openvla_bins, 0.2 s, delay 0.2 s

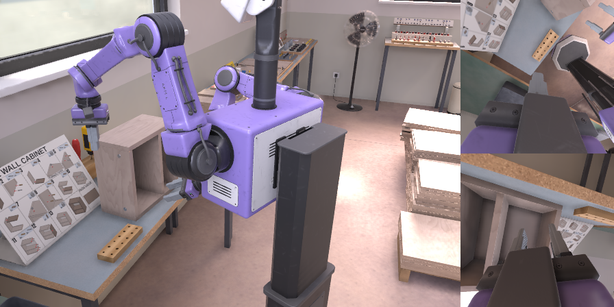R -224 142 1503, -86 30 41, -7 72 -69, 47. L -403 -24 1214, -1 91 42, 99 -4 10, 0. Base. Camera 1663, 1 -91 -42

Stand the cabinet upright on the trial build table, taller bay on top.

108 141 122 109 139 147 128 128 128 128 128 128 128 0 128 128 128
